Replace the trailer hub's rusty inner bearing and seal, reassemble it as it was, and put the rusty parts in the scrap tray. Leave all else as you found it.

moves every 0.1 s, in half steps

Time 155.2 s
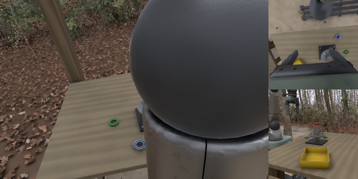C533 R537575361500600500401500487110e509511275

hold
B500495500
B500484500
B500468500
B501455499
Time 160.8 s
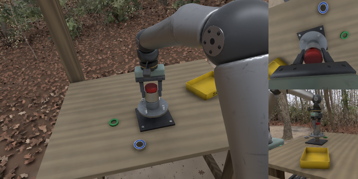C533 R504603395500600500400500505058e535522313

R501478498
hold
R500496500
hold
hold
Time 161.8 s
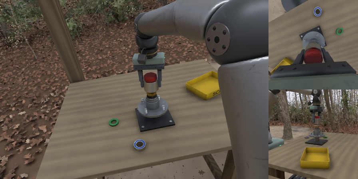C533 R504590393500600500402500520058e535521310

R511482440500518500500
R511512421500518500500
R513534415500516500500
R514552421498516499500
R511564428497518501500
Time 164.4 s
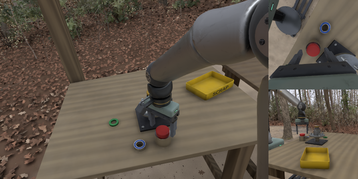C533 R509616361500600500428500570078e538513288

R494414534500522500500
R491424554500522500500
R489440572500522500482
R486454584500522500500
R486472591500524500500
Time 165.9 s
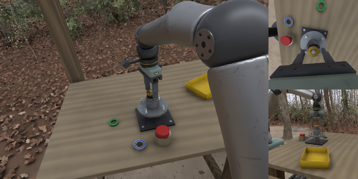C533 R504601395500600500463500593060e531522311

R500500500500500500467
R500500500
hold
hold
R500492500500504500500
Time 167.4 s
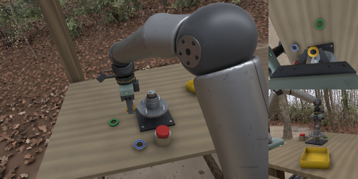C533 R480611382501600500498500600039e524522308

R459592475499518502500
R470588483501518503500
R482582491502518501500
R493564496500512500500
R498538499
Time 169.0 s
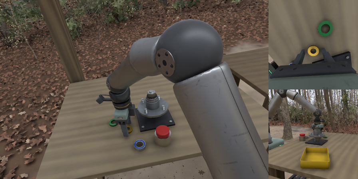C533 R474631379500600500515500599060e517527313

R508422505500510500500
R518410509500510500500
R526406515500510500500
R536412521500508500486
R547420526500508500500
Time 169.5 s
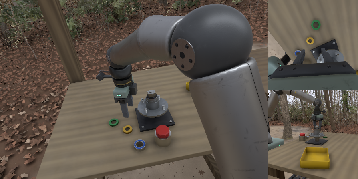C533 R480607382500600500523500597046e522521306

R560432532500510500500
R569444538498510499500
R574462541498510499500
R574486544500510500500
R559510534500510500500
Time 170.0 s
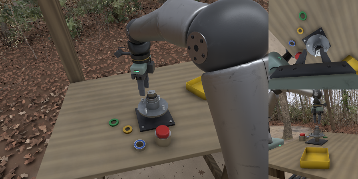C533 R499595393500600500533500595046e528521308

R535534520500510500500
R514542507
R503532502501502498500
R500518500
hold
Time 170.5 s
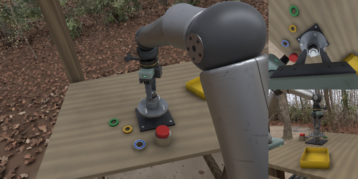C533 R504603395500600500537500593046e528522311

hold
hold
hold
R500500500500500500474
hold
hold
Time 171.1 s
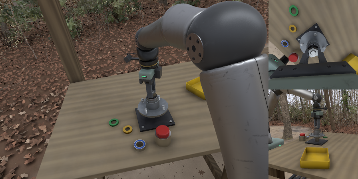C533 R504603395500600500537500593029e528522311

hold
R498500499500492500500
R498500499500456500500
R498500499500416500500
R498500499500398500500
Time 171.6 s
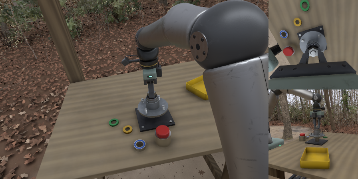C533 R504603395500600500495500600029e529522311

R498500499500396500500e522500507
R499500497500396500500
R499500497500394500500
R499500497500394500500
R499500497500394500500
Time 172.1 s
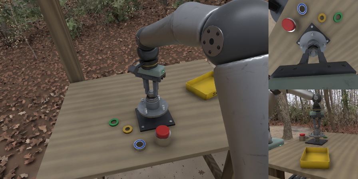C533 R504603395499600500414499550029e534522313

R499500497501394498500
R499500497501396498500
R499500497501396498500
R499500497501394498500
R499500497499394497500
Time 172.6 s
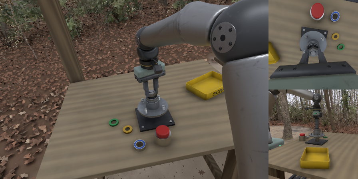C533 R504603395499600500407500463029e538523314

R499500497499394497500
R501500498501394498500
R501500498501396498500e522504510
R501500498501396498500
R501500498501394498500
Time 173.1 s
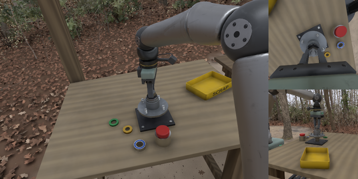C533 R504602395500600500490500400029e544524317

R501500498501394498500
R501500498501396498500
R501500498501396498500
R501500498501394498500
R501500498501394498500
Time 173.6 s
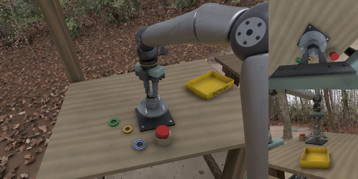C533 R504602395500600500579500438029e549526319

R500500500500396500500
R500500500500396500500
R500500500500402500500e529514514
R500500500500440500500
R500500500500480500500
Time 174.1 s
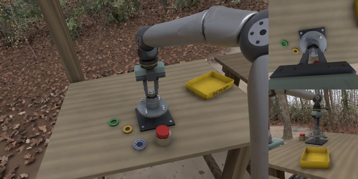C533 R504602395500600500600500510029e555528323

hold
hold
R500500500502500501517
hold
R500500500500500500500
hold
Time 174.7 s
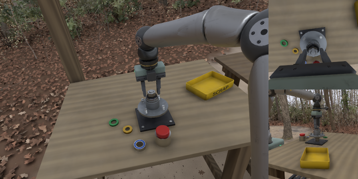C533 R504602395500600500599500510046e555528322

R500500500500524500500
R500500500500566500500
R500500500500596500500
R498500499500604500500
R500500500500604500500
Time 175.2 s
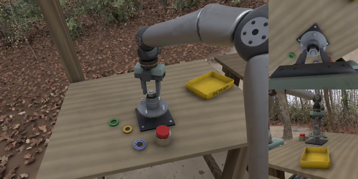C533 R504602395500600500591500458046e550526320

R500500500500606500500
R500500500500606500500
R500500500500604500500
R500500500500604500500
R500500500500604500500
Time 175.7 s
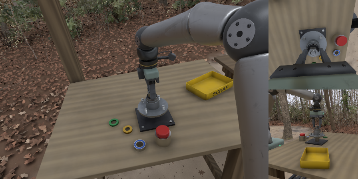C533 R504602395500600500503500400046e544524317

R500500500500604500500
R500500500500606500500
R500500500500606500500
R500500500500604500500
R500500500499604502500
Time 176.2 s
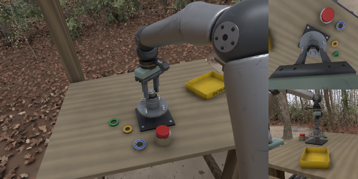C533 R504602395500600500417500444046e539523315

R500500500499606502500e491498496
R500500500500604500500
R500500500500604500500
R498500499500606500500
R500500500500606500500
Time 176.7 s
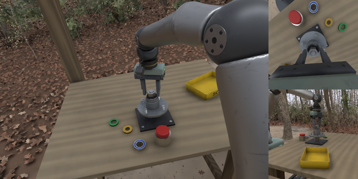C533 R504602395500600500408500540046e535522313

R500500500500604500500
R502500501500604500500
R500500500500604500500
R500500500500606500500
R500500500500606500500
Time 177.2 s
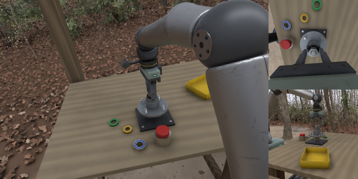C533 R504602395500600500485500599046e530522312

R500500500500604500500
R500500500500580500500
R500500500500538500500
hold
hold
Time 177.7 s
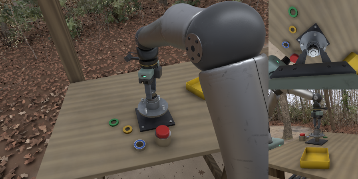C533 R504602395500600500541500591046e528522311

R500500500500500500474
hold
hold
hold
R501500498500492500500
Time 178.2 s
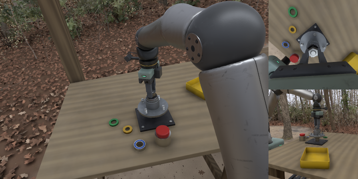C533 R504602395500600500541500591029e528522311

R501500498500454500500
R501500498500416500500
R501500498500398500500
R501500498500394500500e523500505
R501500498500394500500
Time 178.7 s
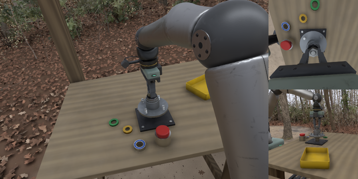C533 R504602395500600500470500595029e531522312

R501500498500392500500
R499500497500394500500
R499500497500394500500
R501500498500394500500
R501500498500394500500
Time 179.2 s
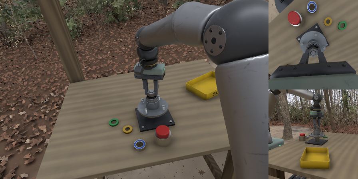C533 R504602395500600500403500525029e536522313

R501500498500394500500
R499500497500394500500
R499500497500392500500
R499500497500394500500
R501500498500394500500
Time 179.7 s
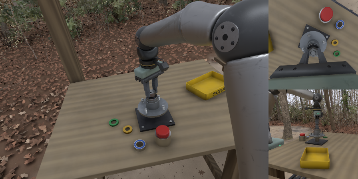C533 R504602395500600500427500432029e540523315

R501500498500392500500
R501500498500392500500e525504509
R499500497500394500500
R499500497500394500500
R499500497500394500500
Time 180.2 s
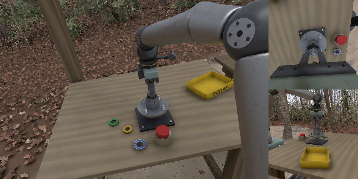C533 R504602395500600500519500402029e545524318

R501500498500394500500
R501500498500394500500
R499500497500394500500
R499500497500392500500
R499500497500392500500
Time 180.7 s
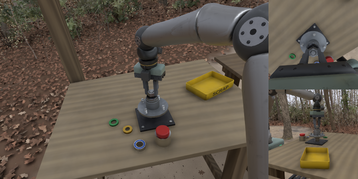C533 R504602395500600500589500454029e551526320

R501500498500402500500e529514514
R501500498500438500500
hold
hold
hold
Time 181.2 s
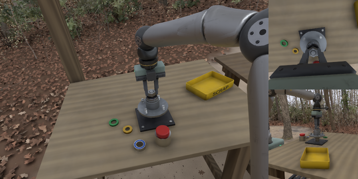C533 R504602395500600500599500510029e555528322

R498500499500500500517
hold
hold
hold
R503500499500524500500
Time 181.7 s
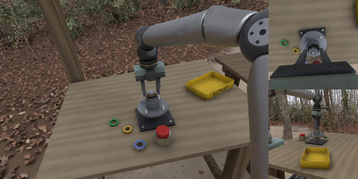C533 R504602395500600500600500507046e555528322

R500500500500566500500
R500500500500594500500
R500500500500604500500
R500498500500606500500
R498500499500606500500
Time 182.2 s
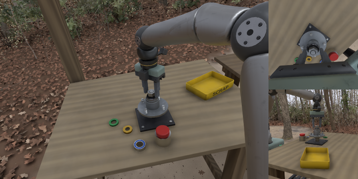C533 R504602395500600500567500426046e549526319

R500500500500604500500
R502500501500604500500
R500500500500604500500
R500500500500604500500
R500500500500606500500
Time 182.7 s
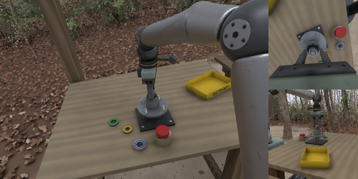C533 R504602395500600500473500404046e543524316

R500500500500604500500
R500500500500604500500
R500500500500606500500
R500500500500606500500
R500500500500604500500
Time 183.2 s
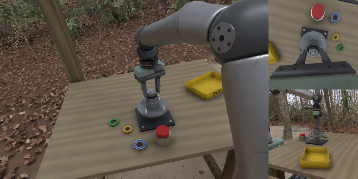C533 R504602395500600500408500462046e538523314

R500500500500604500500
R498500499500604500500e491500496
R500500500500606500500
R502500501500606500500
R500500500502604501500
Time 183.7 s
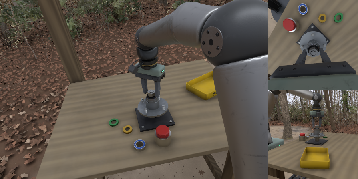C533 R504602395500600500425500566046e534522313

R500500500502604501500
R500500500499604502500
R500500500499606502500
R500500500500604500500
R500500500500604500500
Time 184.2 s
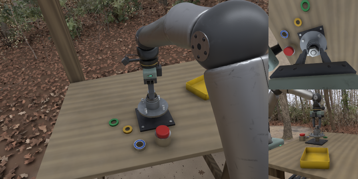C533 R504602395500600500515500599046e530522311

R500500500500580500500
R500500500500538500500
hold
hold
R500500500500500500474
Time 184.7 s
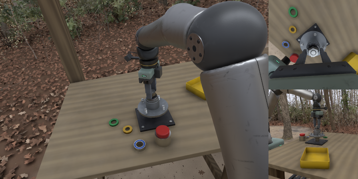C533 R504602395500600500541500591046e528522311

hold
hold
hold
R498500499500492500500
R498500499500454500500
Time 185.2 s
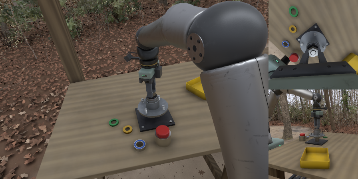C533 R504602395500600500535500594029e528522311

R498500499500414500500
R498500499500398500500
R498500499500394500500
R498500499501394498500
R498500499501394498500
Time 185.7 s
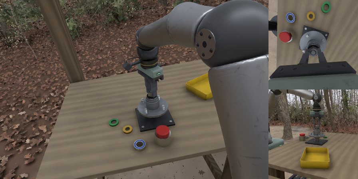C533 R504602395500600500451500587029e532522312

R499500497500394500500
R499500497500394500500
R499500497500394500500e522500507
R499500497500394500500
R499500497500394500500
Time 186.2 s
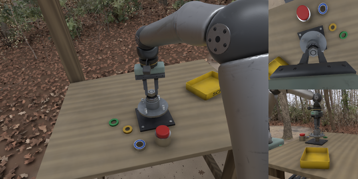C533 R504602396500600500400500495029e537522314

R499500497500394500500
R499500497500394500500
R499500497500394500500
R499500497500394500500
R501500498500396500500
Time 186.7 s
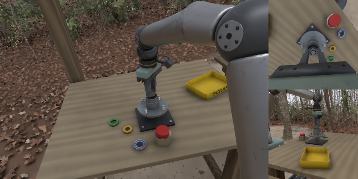C533 R504602395500600499451500413029e541523316

R501500498500394500500
R501500498500394500500
R501500498500394500500
R501500498500394500500e528506509
R501500498502396501500
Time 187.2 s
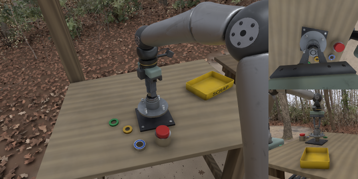C533 R504602395500600500548500412029e546525318

R501500498502394501500
R501500498500394500500
R500500500500394500500
R500500500500394500500
R500500500502402501500
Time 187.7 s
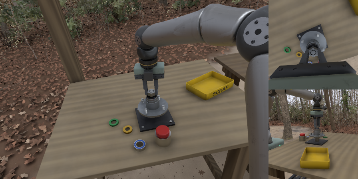C533 R504602395500600500600500493029e553527321

R500500500502440501500
R500500500500480500500
hold
hold
R500500500500500500517
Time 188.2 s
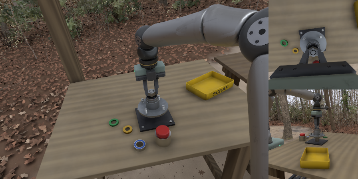C533 R504602395500600500599500510030e554528322

hold
hold
hold
R500500500500524500500
R500500500500566500500
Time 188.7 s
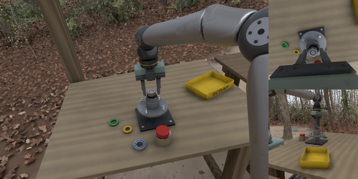C533 R504602395500600500600500496046e554528322

R498500499500596500500
R500500500500604500500
R500500500500604500500
R500500500500606500500
R500498500500606500500
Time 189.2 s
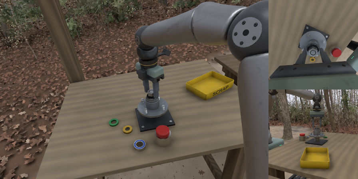C533 R504602395500600500559500419046e547525318

R500500500500604500500
R500500500500604500500
R500500500500604500500e488496492
R500500500500604500500
R500500500500606500500
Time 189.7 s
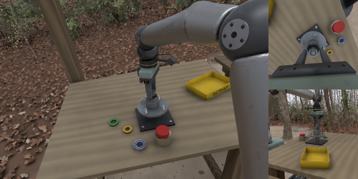C533 R504602395500600500455500411046e542523316

R498500499500606500500
R500500500500604500500
R500500500500604500500
R500500500500606500500
R500500500500604500500
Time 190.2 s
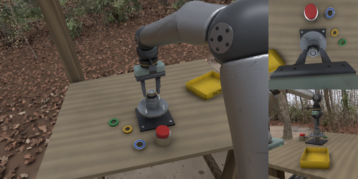C533 R504602395500600500400500491046e537522314

R502500501500604500500
R500500500500606500500
R500500500502604501500
R500500500502604501500
R500500500499604502500
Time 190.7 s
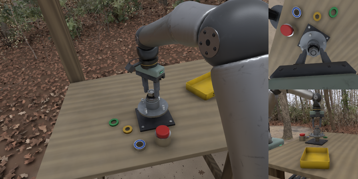C533 R504602395500600500439500579046e533522312

R500500500500604500500
R500500500500606500500
R500500500500606500500
R500500500500604500500
R500500500500580500500
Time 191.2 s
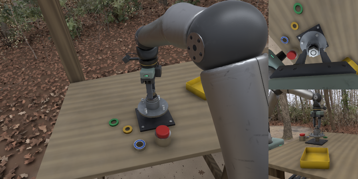C533 R504602395500600500525500597046e528522311

R500500500500538500500
hold
hold
R500500500500500500474
hold
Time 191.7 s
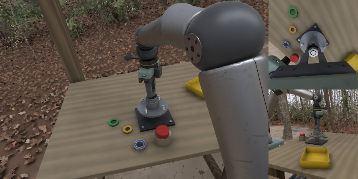C533 R504602395500600500541500591029e527522311

hold
hold
R501500498500492500500
R501500498500454500500e515500503
R501500498500414500500
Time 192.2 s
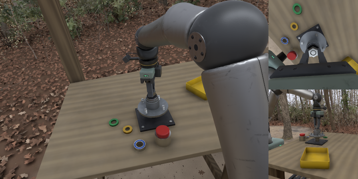C533 R504602395500600500519500598029e529522311

R501500498500398500500
R499500497500394500500
R499500497500394500500
R499500497500394500500
R501500498500392500500
